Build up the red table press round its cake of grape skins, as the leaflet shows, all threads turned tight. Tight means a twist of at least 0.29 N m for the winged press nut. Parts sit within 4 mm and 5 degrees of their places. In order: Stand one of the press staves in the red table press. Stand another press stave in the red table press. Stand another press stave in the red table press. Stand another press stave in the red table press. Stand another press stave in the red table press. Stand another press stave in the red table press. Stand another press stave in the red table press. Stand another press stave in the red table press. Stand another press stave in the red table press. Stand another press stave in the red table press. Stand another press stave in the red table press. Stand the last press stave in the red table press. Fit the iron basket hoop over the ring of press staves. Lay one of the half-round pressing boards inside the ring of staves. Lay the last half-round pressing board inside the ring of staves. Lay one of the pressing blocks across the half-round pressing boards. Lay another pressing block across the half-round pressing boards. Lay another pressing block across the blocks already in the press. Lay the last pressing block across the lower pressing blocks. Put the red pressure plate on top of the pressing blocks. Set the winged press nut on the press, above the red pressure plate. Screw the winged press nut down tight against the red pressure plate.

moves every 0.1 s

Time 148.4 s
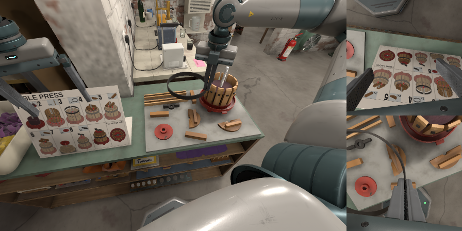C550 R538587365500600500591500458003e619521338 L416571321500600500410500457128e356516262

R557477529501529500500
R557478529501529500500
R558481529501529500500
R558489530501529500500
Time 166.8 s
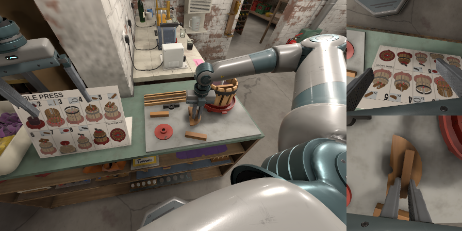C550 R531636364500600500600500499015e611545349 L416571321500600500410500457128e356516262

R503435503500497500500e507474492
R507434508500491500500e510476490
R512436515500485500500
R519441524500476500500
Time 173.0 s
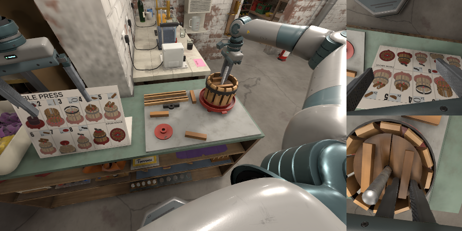C550 R574613416500600500483500599023e619541343 L416571321500600500410500457128e356516262

R500481498
R499465499
R498451500
R491443503e486478508
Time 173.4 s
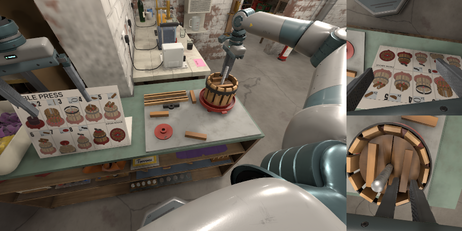C550 R574604416500600500483500599023e619539343 L416571321500600500410500457128e356516262

R479442509500501500500
R465452516500501500526
R452471522
R443491524500501499500
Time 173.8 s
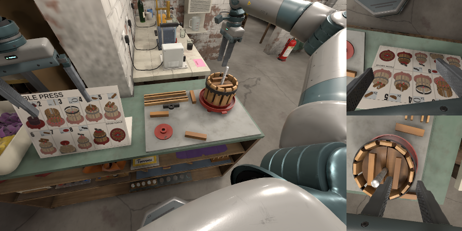C550 R564588421499600500484500599049e609531349 L416571321500600500410500457128e356516262

R438507520500501499500
R436515510500502500500
R437520497
R439521484501502500500e472502512
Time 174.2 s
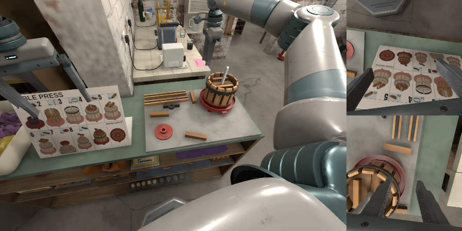C550 R544592426500600499486501599049e594531357 L416571321500600500410500457128e357516261

R442522473501502500500
R444522464
R448523458500502501500
R450523455500502501500
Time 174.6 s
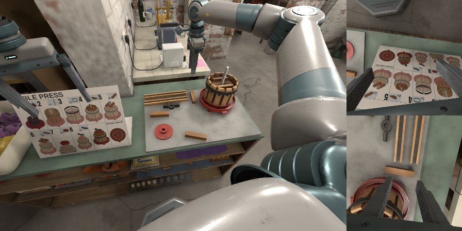C550 R524600416501600500488500599049e589532360 L416571321500600500410500457128e357516262

R453523453
R454522451500502501500
R455522450e481504507
R456524450499502500500
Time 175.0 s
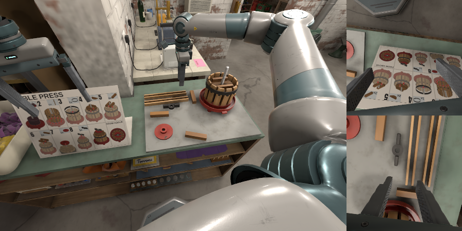C550 R509608400500600501490499600049e584534361 L416571321500600500410500457128e356516262

R457526452499502500500
R458531454
R460536456500502501500
R465541461
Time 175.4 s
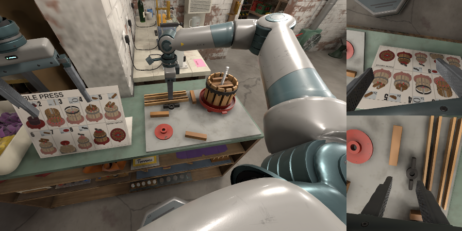C550 R494618385501600500493500600049e576537365 L416571321500600500410500457128e357516262

R473546470e474520507
R482545480
R491537488
R496524494
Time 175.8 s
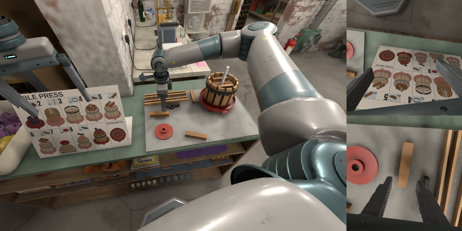C550 R487633377500600500493500600049e568543367 L416570321500600500410500457128e357516262

R500512498
hold
hold
hold
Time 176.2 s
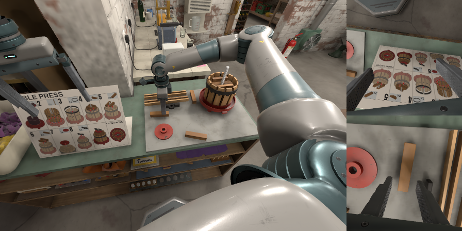C550 R487636377500600500493500600049e568545367 L416570321500600500410500457128e357516262

hold
hold
R501499499
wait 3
R501503500
R501508500
R500516499
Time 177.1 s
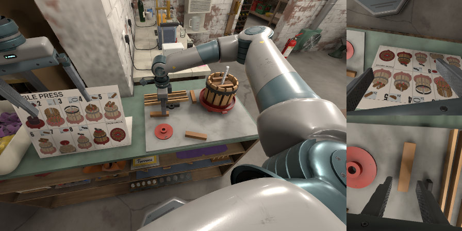C550 R487637377500600500493500600049e568545367 L416570321500600500410500457128e357516262

R500521499500501500500
R500520499
R500516499
R500509499
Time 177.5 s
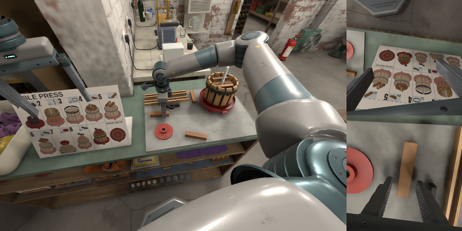C550 R487644377500600500494500600049e567549367 L416570321500600500410500457128e357516262

hold
hold
R500499499500500500460
R500499499500500500460
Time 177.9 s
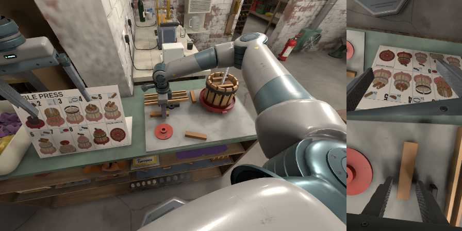C550 R487645377500600500494500600035e567550367 L416570321500600500410500457128e357516262

R500499500500500500466
hold
hold
hold
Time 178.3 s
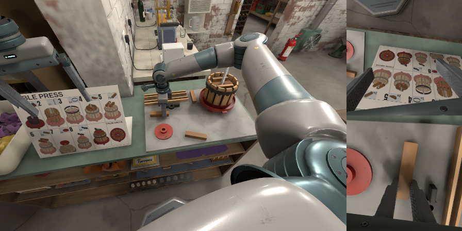C550 R487645377500600500494500600024e567550367 L416570321500600500410500457128e357516262

R500493499
R501485499
R505471500500502500500
R510459501500504500500
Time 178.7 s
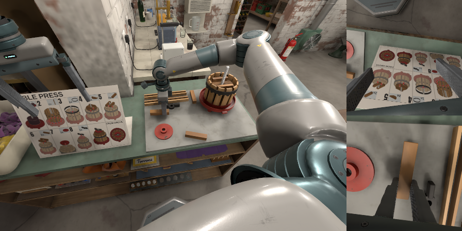C550 R488640377500600500495500600024e568548367 L416570321500600500410500457128e357516262

R520450504500509500500e521473495
R531448506500514500500e530472492
R541451510500519500500e538476489
R548456511499522500500e544481486
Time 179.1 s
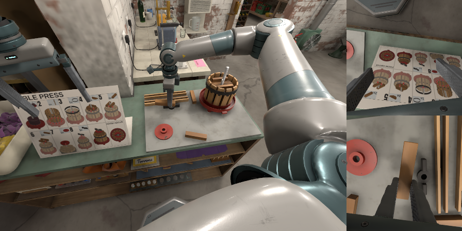C550 R498623380500600500512500599024e578539364 L416571321500600500410500457128e357516262

R552459512499524499500e545484484
R554461513500525499500e545486482
R554462512500525499500e542488481
R554462513500525499500e542488479
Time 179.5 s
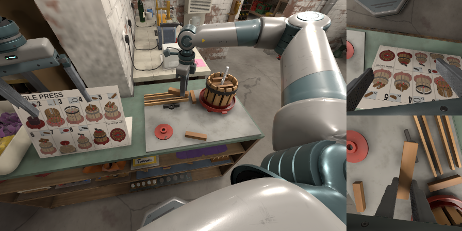C550 R516610385500600500540500592024e594534358 L416571321500600500410500457128e356516262

R554462512500525500500
R554462513500525500500
R554462513500525500500
R554462513500525499500
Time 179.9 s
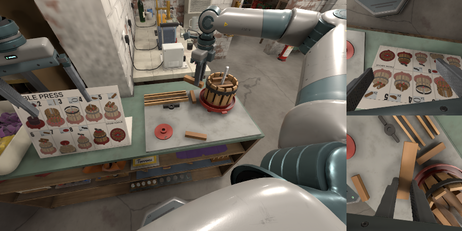C550 R534598389499600500565501576024e608532350 L416571321500600500410500457128e356516262

R554462513500525499500
R554462512500524499500
R553461512500524499500e523495481
R553462512500525499500e519494483
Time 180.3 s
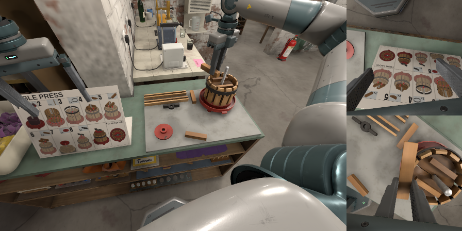C550 R552585394499600500584501555024e618531342 L416571321500600500410500457128e356516262

R554462512500525499500e516494485
R554466513500525499500e515498486
R553481512500525499500e515501486
R550501511500523499500e515509488
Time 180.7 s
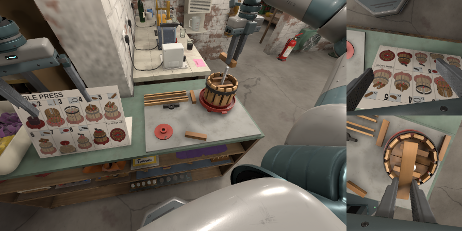C550 R570576399499600499596501528024e624530337 L416571321500600500410500457128e356516262

R536527508500517499500e513515491
R521547504500510499500e511519493
R509556501e508520496
R502554499501501500500e506517497
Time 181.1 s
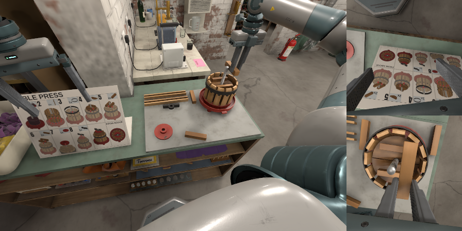C550 R578591401500600499599500516024e628535334 L416571321500600500410500457128e356516262

R500542499
R499529498
R499514498
R500506498
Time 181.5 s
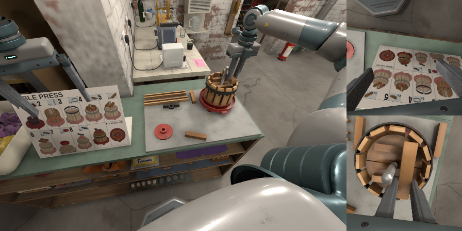C550 R578601400500600500599500516024e630539333 L416571321500600500410500457128e356516262

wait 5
R499498499
hold
R499498498
R499498498
hold
hold
R499499498
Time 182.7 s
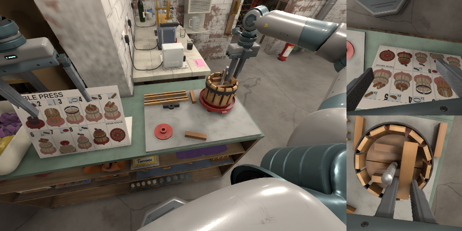C550 R578602400500600500599500516024e630539333 L416571321500600500410500457128e356516262

R499502498
R499504498
R499506498
R499506499
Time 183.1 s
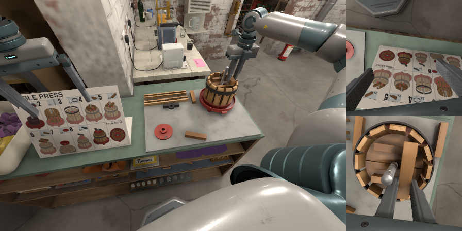C550 R578603400500600500599500516024e630540333 L416571321500600500410500457128e356516262

R499506499
R499505499
R500504498
hold
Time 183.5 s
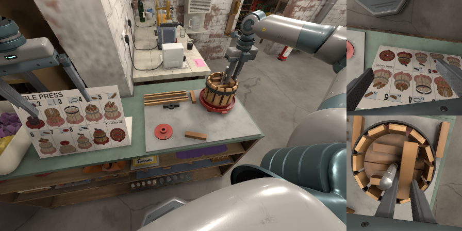C550 R578605400500600500599500516024e630540333 L416571321500600500410500457128e356516262

hold
R499499499500501500500
R499499499
hold
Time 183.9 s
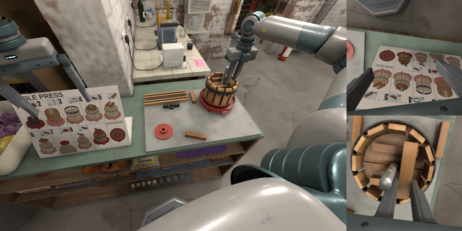C550 R578606400500600500599500515024e630540333 L416571321500600500410500457128e356516262

hold
R500499498500500500514
hold
hold
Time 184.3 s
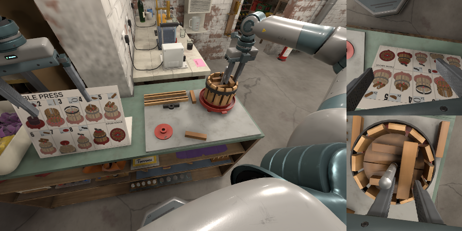C550 R578606400500600500599500515038e630540333 L416571321500600500410500457128e356516262

hold
R499494499
R499483499
R504473501500500500511
R518471505
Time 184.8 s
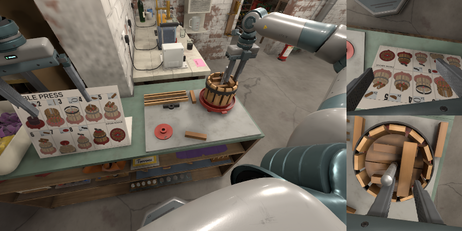C550 R578602400500600500599500515043e630540333 L416571321500600500410500457128e356516262

R532477513500499500500
R540487527
R539497540e485492515
R531502552500499499500
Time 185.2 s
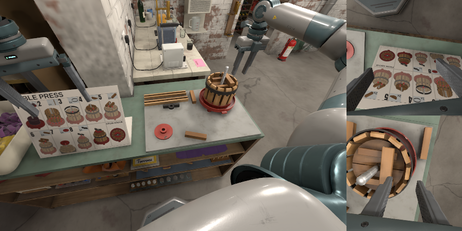C550 R589597408499600499599501516049e629539334 L416570321500600500410500457128e356516262

R523506558
R516514559501499499500
R513525554
R510539544502499499500
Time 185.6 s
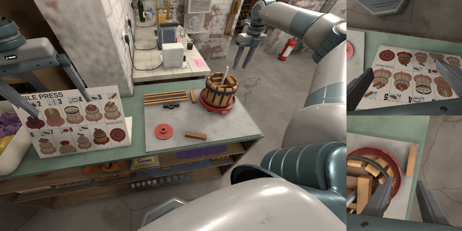C550 R596601427499600498599501517049e616536345 L416571321500600500410500457128e356516262

R507551533
R505559522
R503562514
R501560507
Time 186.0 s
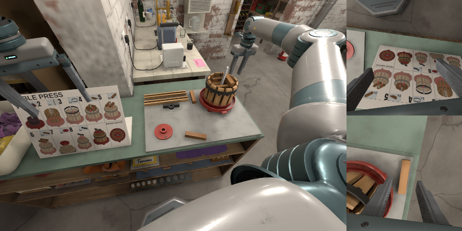C550 R599619437500600499598501518049e607544352 L416571321500600500410500457128e356516261

R500553503
R500540500
R500526499
hold
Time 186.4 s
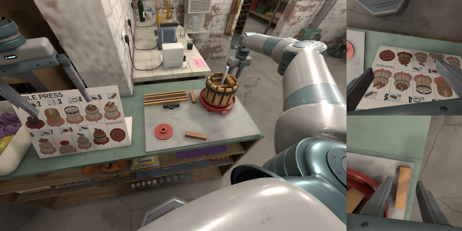C550 R599635438500600500598500518049e605551354 L416571321500600500410500457128e356516261

R499504498
hold
hold
R500503498500499500500
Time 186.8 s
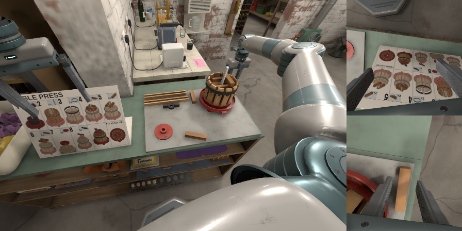C550 R599636438500600500598500518049e605552354 L416571321500600500410500457128e356516261

R499507498
R499515498
R499520498
R499519498
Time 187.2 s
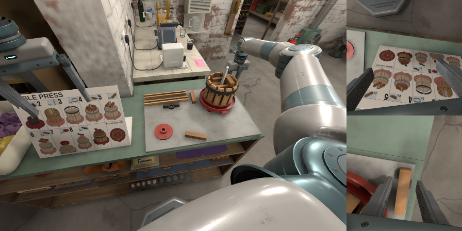C550 R599641438500600500598500519049e604554354 L416571321500600500410500457128e356516262

R499515498
R499508498
hold
hold
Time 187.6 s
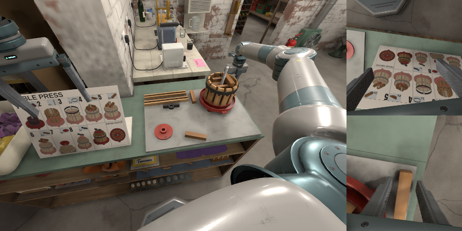C550 R599645438500600500598500519049e603557354 L416571321500600500410500457128e356516261

R500499498500500500460
R500498499500500500460
R499498499500500500466
hold
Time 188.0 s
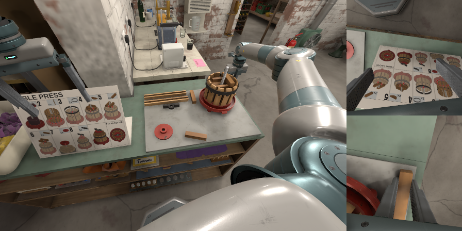C550 R599645438500600500598500519024e602557355 L416571321500600500410500457128e356516261

R499498498
hold
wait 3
R500492498
R500484498
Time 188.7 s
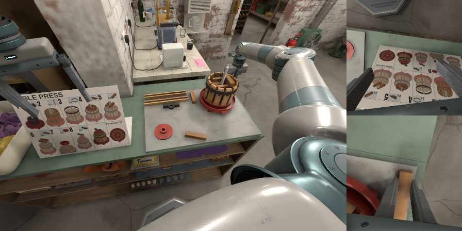C550 R599645438500600500598500519024e603557355 L416571321500600500410500457128e356516261

R500469498e501485501
R499456498e503478500
R499443498e502471499
R499436498e502471497
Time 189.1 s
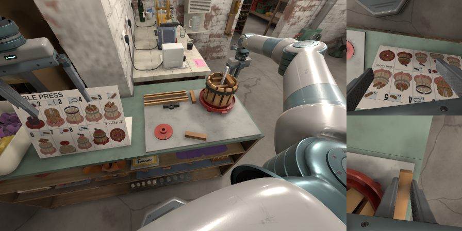C550 R598633438500600500598500519024e605550353 L416571320500600500410500457128e356516261

R498432497
R495432495
R489433491
R483435486
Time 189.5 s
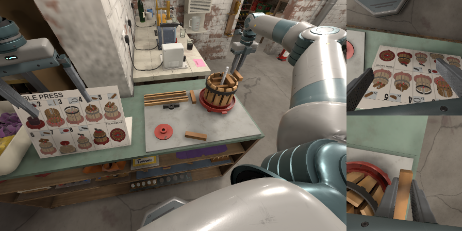C550 R597611437500600500598500519024e607540351 L416571321500600500410500457128e356516261

R475439480
R470444476
R465448472500501500500
R461451470
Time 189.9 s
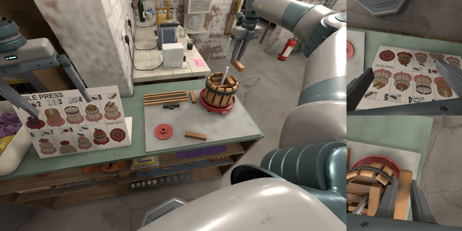C550 R588592430500600500598500518024e611532348 L416571321500600500410500457128e356516262

R459453469499501500500
R458454468499501500500e497480497
R457457468e495479497
R457463468
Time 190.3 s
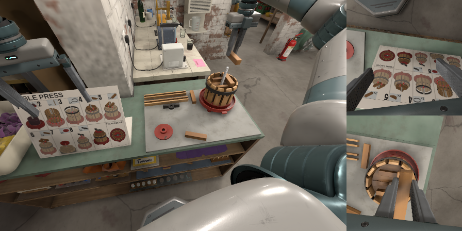C550 R574577420500600501599499517024e612526345 L416571321500600500410500457128e356516262

R461488470499501500500
R467515475
R479542483499501501500
R489556491
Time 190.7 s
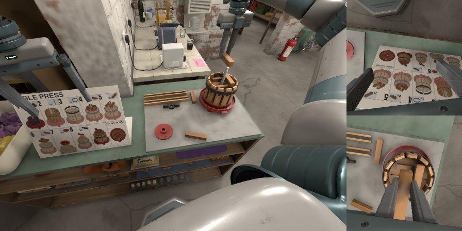C550 R563578412501600500599499516024e613526345 L416571321500600500410500457128e357516262

R496560495
R499556497
R499543498e502512501
R499529498e500509502
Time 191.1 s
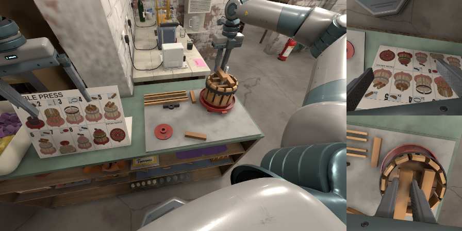C550 R562597411500600499599500516024e615533345 L416571321500600500410500457128e356516262

R499514498e499505502
Re498502502
R500501499
hold
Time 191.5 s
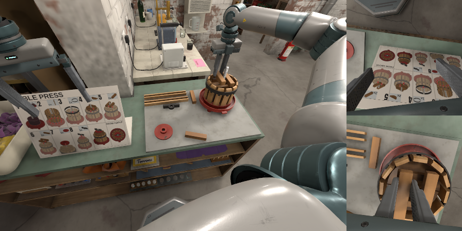C550 R562602411500600500599500516024e616534345 L416571321500600500410500457128e356516262

hold
hold
R499499498
R499501498
R499504498
